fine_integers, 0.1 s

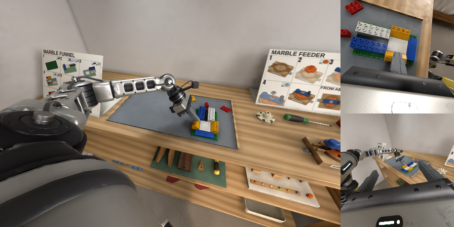R 370 -212 1134, 18 98 -10, 98 -18 1, 110. L 489 256 856, 30 -58 -75, -89 -46 0, 0. Base. Head 43 40. Camera 103 58 1239, 56 52 -64, 68 -74 0
37035,-21205,113370,-14122,-11936,-12973,11000,48912,25580,85602,22609,-13701,8437,0,0,0,0,7440,7008

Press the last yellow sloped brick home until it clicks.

37033,-21208,113372,-14120,-11937,-12975,11000,48850,25509,84808,22588,-13810,8303,0,3,-8,-4,7417,7003
